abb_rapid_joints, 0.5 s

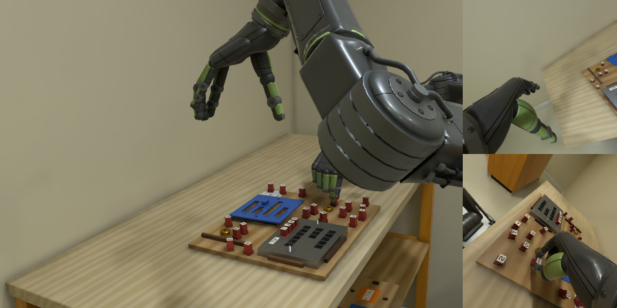R joints 73 70 -84 102 115 -60 -62, 415 -267 41, 0 0 -100, 12 99 0, 1, tips 15 35 124, 16 59 125, 6 43 72, -10 40 64, -21 39 58. L joints 115 57 -71 109 -93 100 -130, 443 253 369, 0 0 -100, -100 0 0, 96, tips 15 12 123, 21 -106 124, 4 -106 125, -13 -107 122, -28 -104 102. Torso joints 421. Base. Camera 147 936 515, 40 -87 -27, -91 -41 -5
T_ROB_R: MoveAbsJ [72.8,70.3,-83.9,102.4,114.8,-60.1,-62.0], vmax, fine, tool0;
T_ROB_R: g_MoveTo 1.0;
T_ROB_R: Set_thumb [15.4,35.1,123.9];
T_ROB_R: Set_index [16.4,58.6,125.2];
T_ROB_R: Set_middle [6.2,43.5,72.3];
T_ROB_R: Set_ring [-9.8,40.0,64.0];
T_ROB_R: Set_little [-21.2,38.9,57.6];
T_ROB_L: MoveAbsJ [115.2,57.3,-71.4,108.7,-93.3,100.3,-130.0], vmax, fine, tool0;
T_ROB_L: g_MoveTo 96.0;
T_ROB_L: Set_thumb [15.0,12.0,123.1];
T_ROB_L: Set_index [21.1,-105.6,124.2];
T_ROB_L: Set_middle [4.0,-106.2,125.3];
T_ROB_L: Set_ring [-12.6,-106.9,121.5];
T_ROB_L: Set_little [-28.2,-104.4,102.2];
Set_torso [420.5];
Set_base [0.0,0.0,0.0];

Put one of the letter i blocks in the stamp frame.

T_ROB_R: MoveAbsJ [75.9,71.3,-81.7,105.3,114.3,-61.7,-54.1], vmax, fine, tool0;
T_ROB_R: g_MoveTo 0.0;
T_ROB_R: Set_thumb [16.2,45.1,120.3];
T_ROB_R: Set_index [17.8,49.2,122.0];
T_ROB_R: Set_middle [6.3,43.6,66.7];
T_ROB_R: Set_ring [-9.7,40.0,58.5];
T_ROB_R: Set_little [-20.0,39.9,54.1];
